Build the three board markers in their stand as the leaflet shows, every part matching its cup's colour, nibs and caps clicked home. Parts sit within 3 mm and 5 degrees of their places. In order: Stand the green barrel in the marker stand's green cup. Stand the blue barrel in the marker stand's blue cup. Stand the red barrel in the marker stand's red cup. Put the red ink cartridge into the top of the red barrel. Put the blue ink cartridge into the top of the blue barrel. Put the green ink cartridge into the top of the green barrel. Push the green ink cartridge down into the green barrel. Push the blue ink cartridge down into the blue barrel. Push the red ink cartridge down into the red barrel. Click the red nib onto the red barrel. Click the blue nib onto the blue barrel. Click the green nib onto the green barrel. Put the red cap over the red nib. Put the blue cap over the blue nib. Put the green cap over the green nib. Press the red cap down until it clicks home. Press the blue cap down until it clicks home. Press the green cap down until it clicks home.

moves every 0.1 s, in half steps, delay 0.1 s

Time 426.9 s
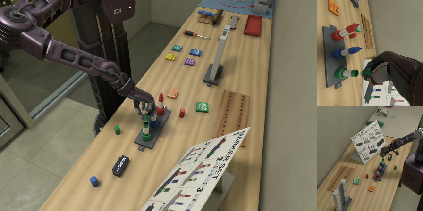C547 R491634365509591459598499520009t513528604i520549605m506550605r492535547l482535542e408560380

hold
R502500502498500500500
hold
hold
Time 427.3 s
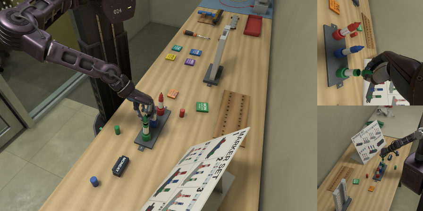C547 R491635365509591459598499519009t513528604i520549605m506550605r492535547l482535542e408561380

R500502502502500502500
R500508502506500502500
R502514502508500500500
R502520502510500500500
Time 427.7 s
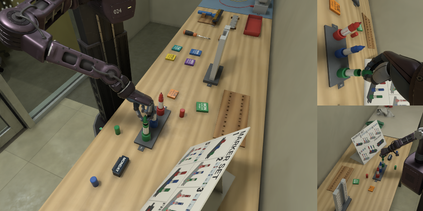C547 R491636365508592461598500519009t513528604i520549605m506550605r492535547l482535542e408561380

R500524502
R500524502
R500524504
R500522502
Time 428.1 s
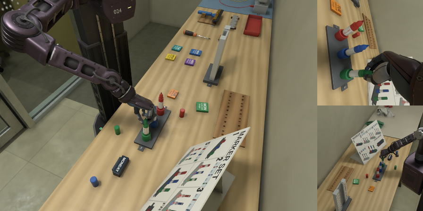C547 R491640365508593464598499519009t513528604i520549605m505550605r492535547l482535542e410562379

R498522502
R498518498
R498508498
R498498498
